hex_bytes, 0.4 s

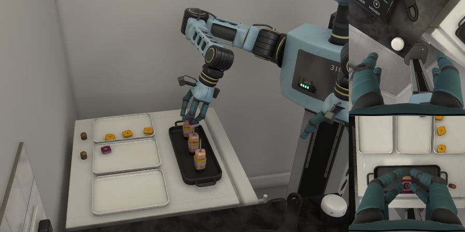R 41 672 993, -40 91 -8, -18 0 98, 11, tips 19 -14 131, 19 14 131, -19 14 131, -19 -14 131. L 380 553 700, 0 100 0, -71 0 70, 112, tips 19 66 131, 19 -66 131, -19 -66 131, -19 66 131. Base. Camera 837, -1 56 83, 100 1 0

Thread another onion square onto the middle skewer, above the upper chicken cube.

7378009C6800800800F6B8007E780D80081C80680080E8168007EC80C7FD7FB7FF800800800000800800800800800800800800800800800800800800800
